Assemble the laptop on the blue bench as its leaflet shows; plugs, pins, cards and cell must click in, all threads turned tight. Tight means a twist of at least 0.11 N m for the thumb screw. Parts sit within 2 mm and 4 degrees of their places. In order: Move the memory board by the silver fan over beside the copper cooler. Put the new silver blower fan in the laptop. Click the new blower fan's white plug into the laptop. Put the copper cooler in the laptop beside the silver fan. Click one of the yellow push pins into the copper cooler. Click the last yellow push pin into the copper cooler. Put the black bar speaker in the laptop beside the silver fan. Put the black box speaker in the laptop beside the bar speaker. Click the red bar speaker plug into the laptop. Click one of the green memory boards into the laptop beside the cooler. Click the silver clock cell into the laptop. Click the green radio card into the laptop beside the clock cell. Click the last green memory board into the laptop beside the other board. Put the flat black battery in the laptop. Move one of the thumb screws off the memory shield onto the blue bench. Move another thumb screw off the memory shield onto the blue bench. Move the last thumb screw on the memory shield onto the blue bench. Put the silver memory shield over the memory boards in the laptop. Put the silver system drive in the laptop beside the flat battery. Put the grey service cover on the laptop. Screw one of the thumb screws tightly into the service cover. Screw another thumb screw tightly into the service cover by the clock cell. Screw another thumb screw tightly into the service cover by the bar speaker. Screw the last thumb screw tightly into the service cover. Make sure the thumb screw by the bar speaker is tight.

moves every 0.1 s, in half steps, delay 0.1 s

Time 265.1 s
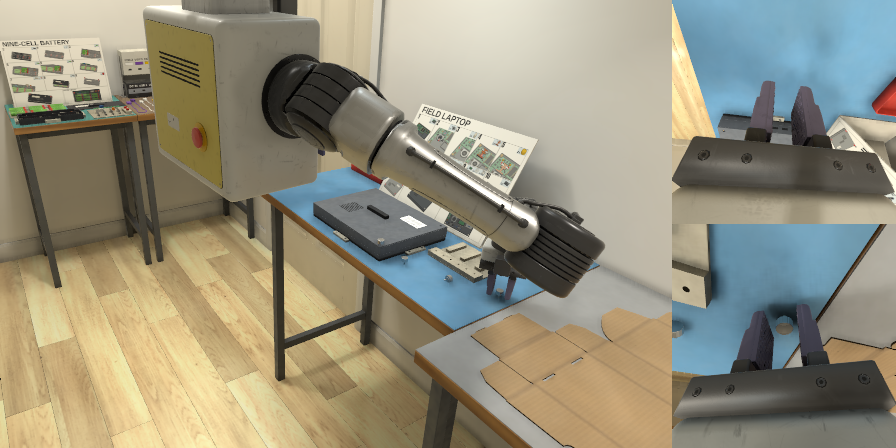C526 R594653489500600500589500455027e579584411 L491627635500600500583500555020e417545630

hold
hold
hold
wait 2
R497476510500492500500
R492456526500482500500
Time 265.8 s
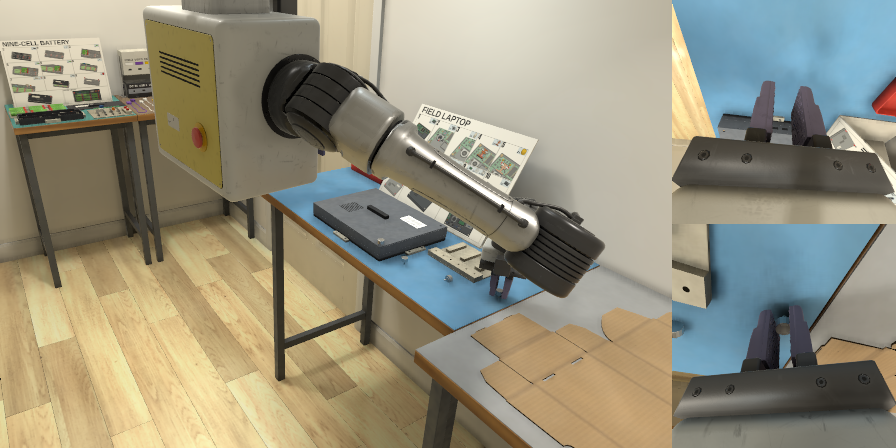C526 R594653489500600500589500455014e579584411 L491627635500600500583500555020e417545630

R484458563500458500500
R470474596500436500500
R465482615500424500500e523512600
R463486617500422500500
R465486617500422500500
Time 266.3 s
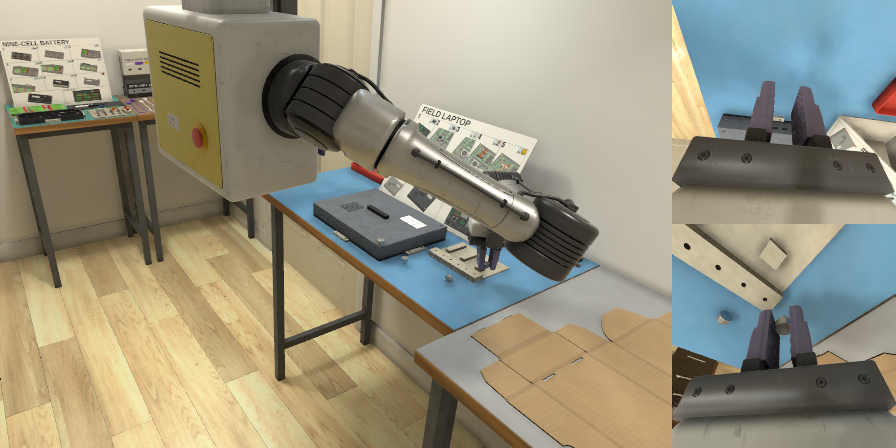C526 R588644507500600500600500497014e583585426 L491627635500600500583500555020e417545630

R465486615500422500500
R465484615500420500500
R465486615502422499500
R467486610502426499500
R470490600500432500500
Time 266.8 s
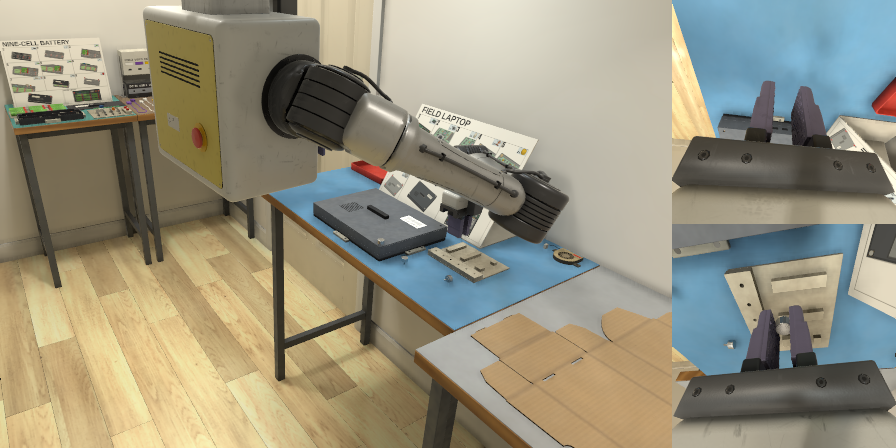C526 R579640538500600500576500565014e584586457 L491627635500600500583500555020e417545630

R477502572500450500500
R486514545502468499500
R494514519502484499500
hold
hold
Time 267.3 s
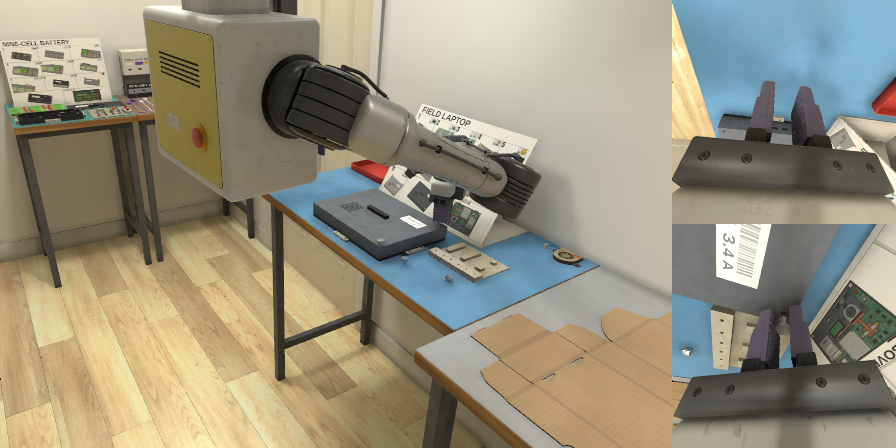C526 R574641555500600500544500590014e581585474 L491627635500600500583500555020e417545630

hold
R499506498
R499510498
R499512498
R500508500
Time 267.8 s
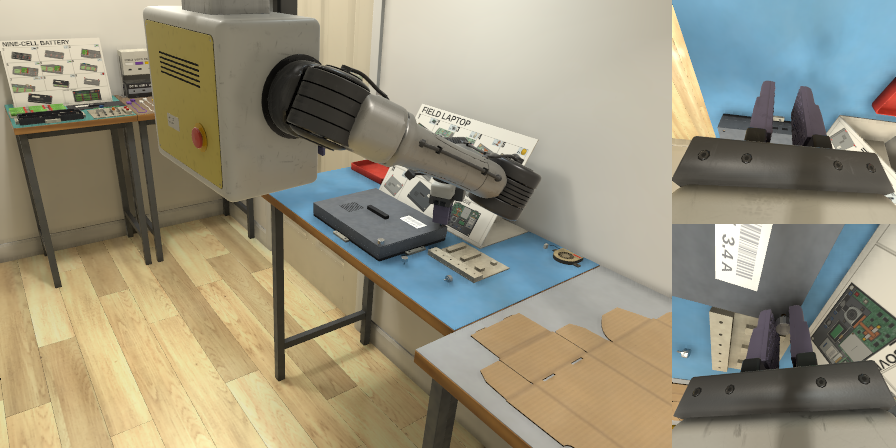C526 R574642554500600500544500590014e580586474 L491627635500600500583500555020e417545630

R500504500
hold
R500500500
hold
R500500500500508500500
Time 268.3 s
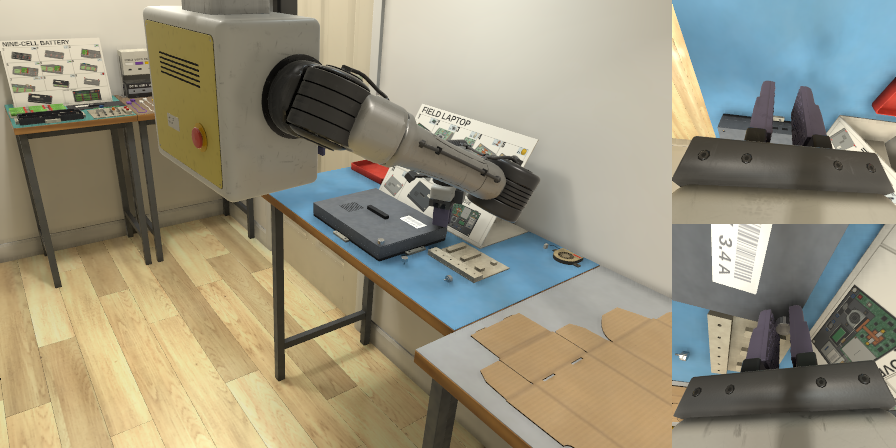C526 R574644554500600500544500590014e580586474 L491627635500600500583500555020e417545630

R500502500500544500500e498502501
R501502502500586500500
R501504502500606500500
R501504502500610500500
R500504500500610500500
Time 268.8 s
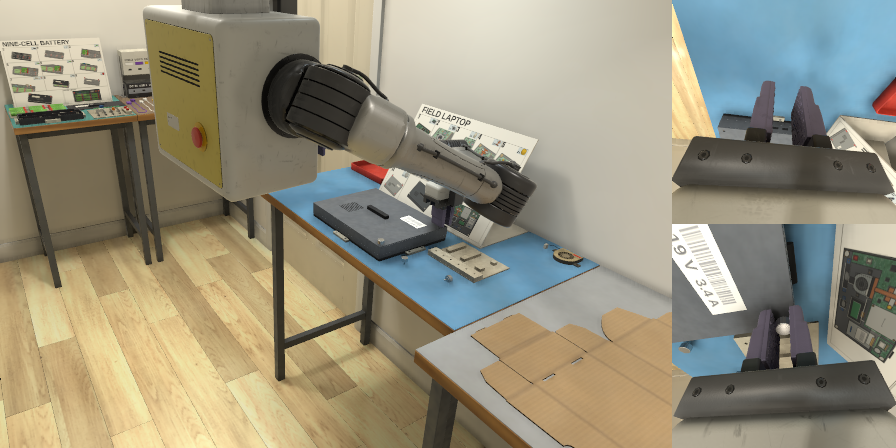C526 R574644554500600500588500547014e579588473 L491627635500600500583500555020e417545630

R500504500500604500510
R500504500500566500503
R501504497
R498504477
R498502458
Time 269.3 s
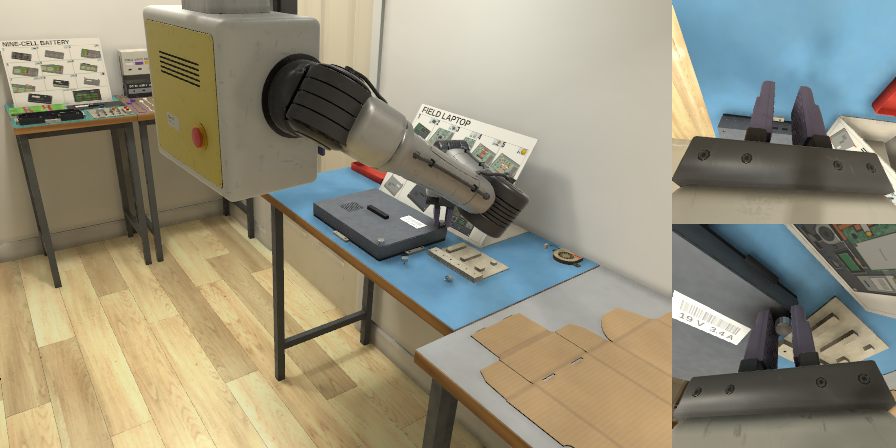C526 R574644554500600500599500489017e576593473 L491627635500600500583500555020e417545630

R500502464500500500500
R506502494
R511500547e495488544
R509498586
R507496572
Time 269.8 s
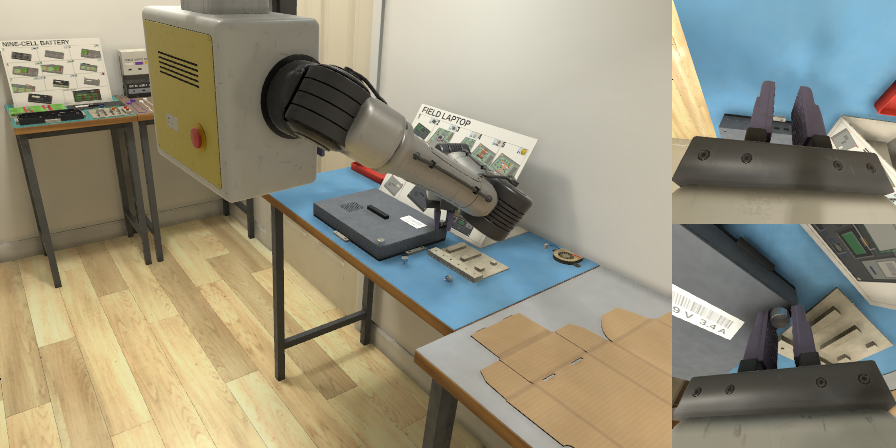C526 R574645554500600500599500489018e577594470 L490628634500600500583500555020e417545630

R494494524
R486500454500500500500
R486504414
R496504429
R506502476
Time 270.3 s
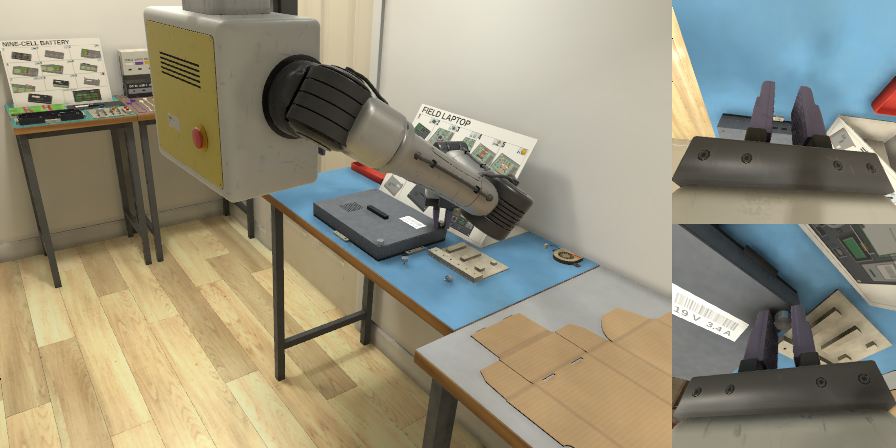C526 R573644550501600500599499489017e577594470 L491627635500600500583500555020e417545630

R514500546
R514498586
R508496569
R495496523
R486502456
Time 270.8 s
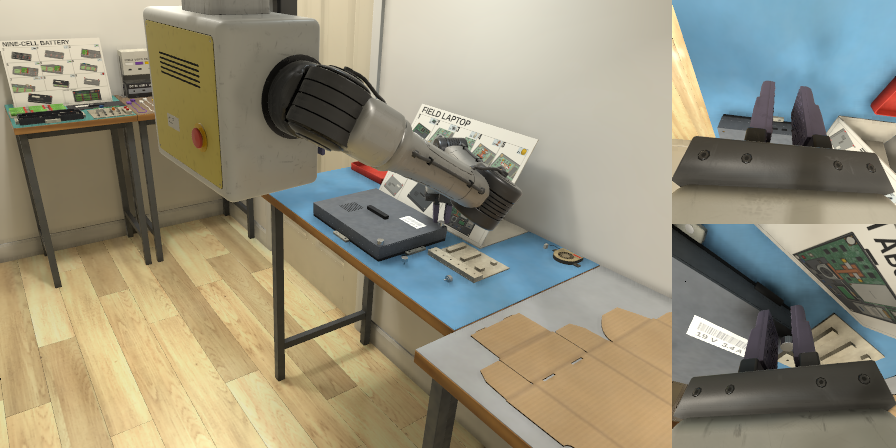C526 R574644561500600500599500489017e575593478 L491627636500600500583500555020e417545630

R485502416
R494502430
R507502478
R516500545
R514498586
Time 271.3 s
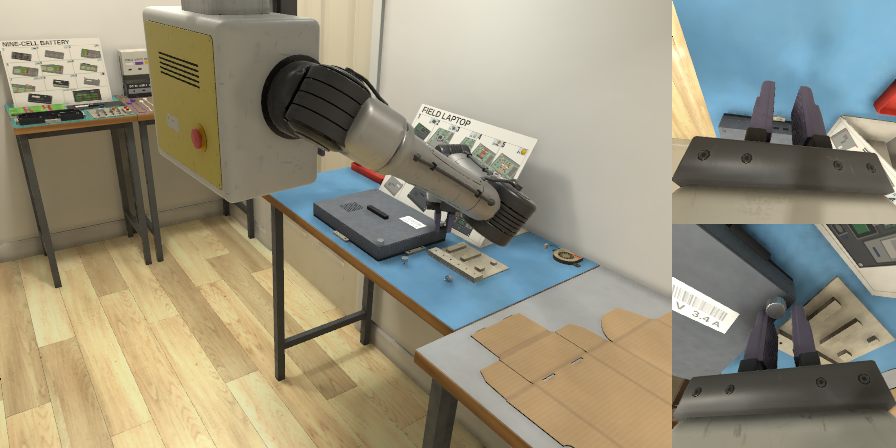C526 R573645549500600500599500489018e578594467 L491627635500600500583500555020e417545630

R508496569e483484566
R495496523
R486500456
R484504414
R494502430
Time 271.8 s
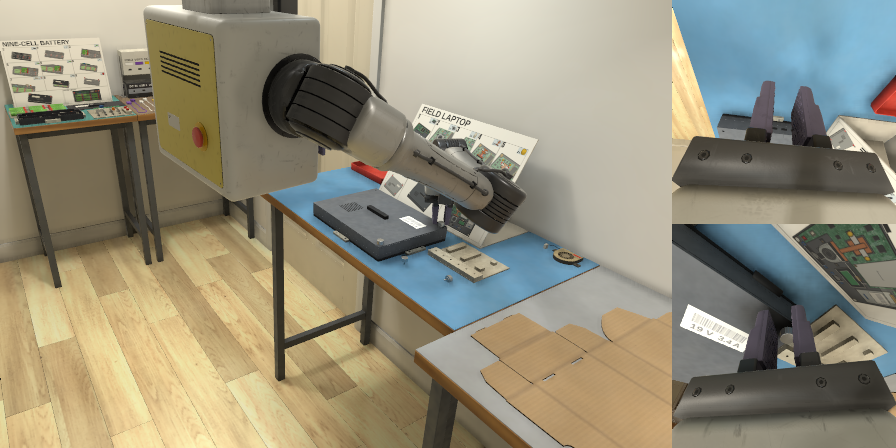C526 R573644555501600500599499489018e576593475 L491627636500600500583500555020e417545630

R507502478
R516500545
R514498586
R506496570
R495496523
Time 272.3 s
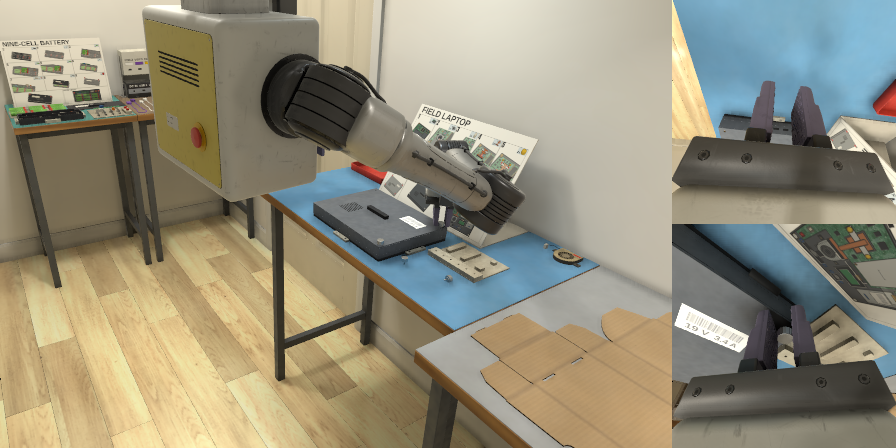C526 R574645559499600500599500489017e575593475 L491627635500600500583500555020e417545630

R486500456
R485502416
R487502433
R492504471
R495502498
